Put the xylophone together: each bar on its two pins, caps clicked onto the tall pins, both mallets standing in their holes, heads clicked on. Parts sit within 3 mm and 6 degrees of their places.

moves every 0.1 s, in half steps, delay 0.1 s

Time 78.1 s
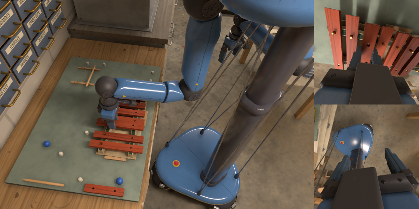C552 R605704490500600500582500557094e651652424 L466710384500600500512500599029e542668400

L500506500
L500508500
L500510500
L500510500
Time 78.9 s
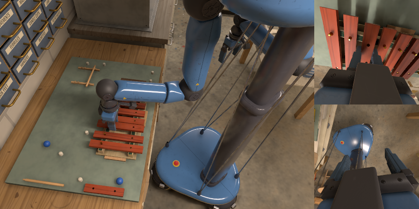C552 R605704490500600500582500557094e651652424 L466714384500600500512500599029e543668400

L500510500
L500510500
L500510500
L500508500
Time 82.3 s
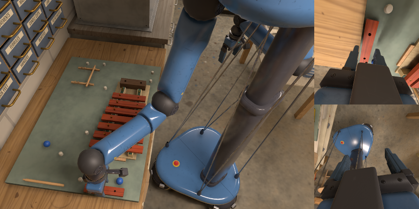C552 R605704489500600500582500557094e651652424 L463720319501600500511500599045e517663377

hold
hold
hold
L502508501499500502500
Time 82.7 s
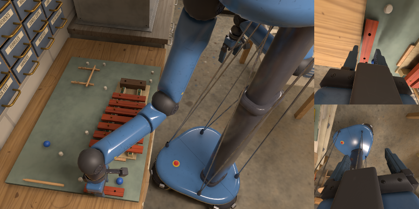C552 R605704489500600500582500557094e651652424 L463720320501600500511500599045e517663378

L502516501
L502524501
L502530501
L500526500
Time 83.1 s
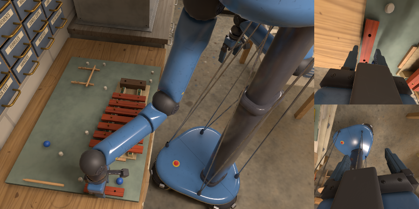C552 R605704490500600500582500557094e651652424 L463724320500600500511500599045e518663378

L500516500
L500506500
hold
L500500500500500500460
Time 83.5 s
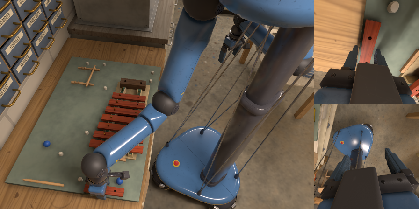C552 R605704489500600500582500557094e651652424 L463728320500600500511500599045e518663378

L500500500500500500460
L500500500500500500460
hold
L500498500
L500498500500500500469
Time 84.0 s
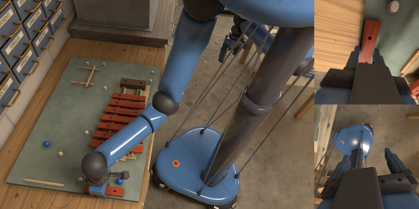C552 R605704489500600500582500557094e651652424 L463728320500600500511500599031e518663378

L500496500
L500484500
L497468501498500499500
L490448505495500496500
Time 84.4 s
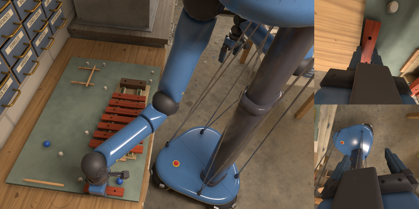C552 R605704489500600500582500557094e651652424 L463726320500600500511500599029e518663378

L480434512494498493500
L472436528495496492500
L467448547497496492500
L464462561498496495500
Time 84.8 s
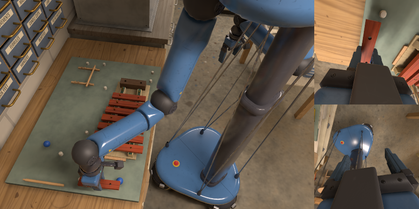C552 R605704489500600500582500557094e651652424 L459714323504600495509504599029e515663379

L465474568500498496500
L467484573501498496500
L471490575501498498500
L474494578501498498500
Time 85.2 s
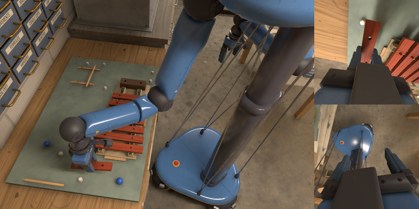C552 R605704490500600500582500557094e651652424 L451707337508600494507505600029e513663383

L478496579
L482496579500498500500
L489498579
L494500581501498503500
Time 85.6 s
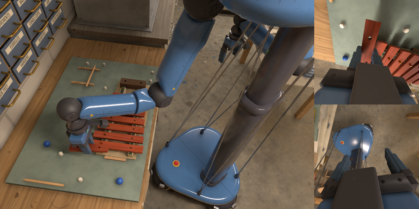C552 R605704489500600500582500557094e651652424 L446706355509599494506505600029e513664389

L501500582501498503500
L508498580499498504500
L515496579500500506500
L523496580502500507500
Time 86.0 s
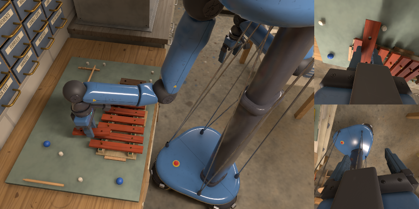C552 R605704490500600500582500557094e651652424 L447706375507600493504507600029e520666395

L528494577502500507500
L531494574502502505500
L534496573503502503500
L536498574503502503500
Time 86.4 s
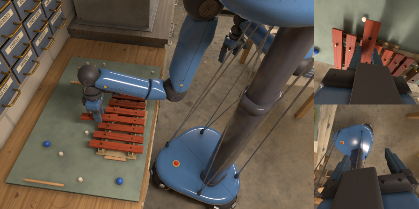C552 R605704490500600500582500557094e651652424 L452705390502600494505506600029e528667398

L538498573503502503500
L538500573506502502500
L540502573506504500500
L541504572504504500500
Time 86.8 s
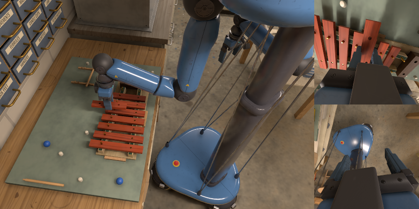C552 R605704490500600500582500557094e651652424 L462705408499600496506504600029e539668398

L542504570504504500500
L542508570
L542512570503504499500
L542514570503504499500
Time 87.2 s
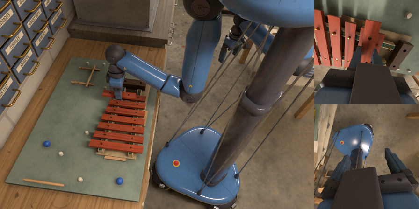C552 R605704490500600500582500557094e651652424 L470706422499600498509502600029e543668397

L541514565503504499500
L534512552503504499500
L521510534
L511506517
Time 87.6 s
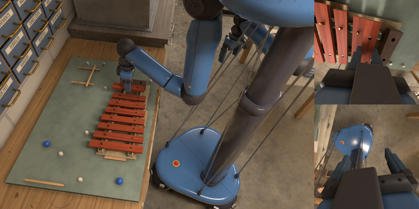C552 R605704490500600500582500557094e651652424 L479709435500600499512501599029e545667394

L502504505
hold
hold
hold
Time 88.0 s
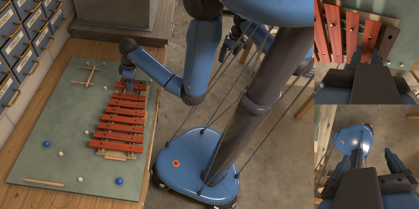C552 R605704489500600500582500557094e651652424 L480710438500600500512500599029e544667394

L500500500
L500504500
L499508497
L499510497
L500510500
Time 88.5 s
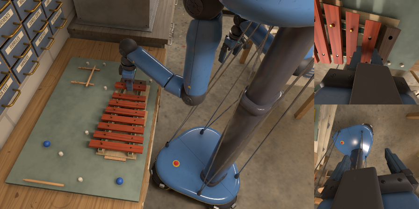C552 R605704490500600500582500557094e651652424 L480711437500600500512500599029e545667394

L500510500
L500510500
L500510500
L500508500
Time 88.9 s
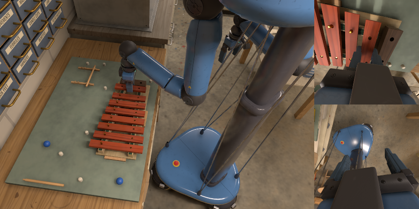C552 R605704490500600500582500557094e651652424 L480714437500600500512500599029e545667393

L500508500
L500510500
L500510500
L500510500
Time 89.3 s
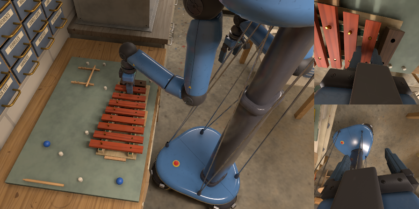C552 R605704490500600500582500557094e651652424 L480716437500600500512500599029e545667393

L500510500
L502508501
L502504501
L501502498
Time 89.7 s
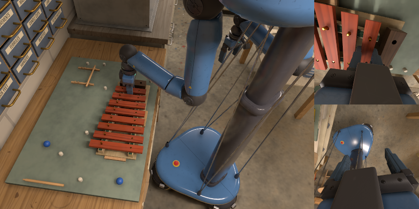C552 R605704490500600500582500557094e651652424 L480718437500600500512500599029e545667393

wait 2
L500502500500500500510
L500502500500500500505
hold
L500500500
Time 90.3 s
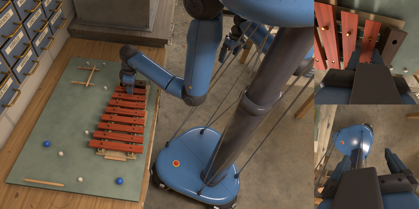C552 R605704489500600500582500557094e651652424 L480718437500600500512500599039e546667393

hold
hold
L500496500
L500484500
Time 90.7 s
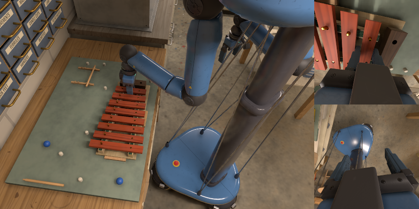C552 R605704490500600500582500557094e651652424 L480718437500600500512500599034e546667393

L498466495
L490450475
L481442450
L470456422
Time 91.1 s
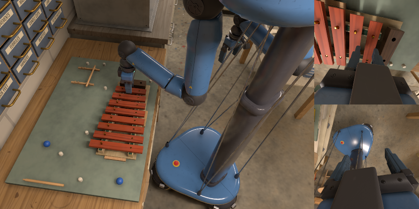C552 R605704490500600500582500557094e651652424 L478710434500600500512500599034e545667394

L462476404
L461492397
L459500394
L459504394
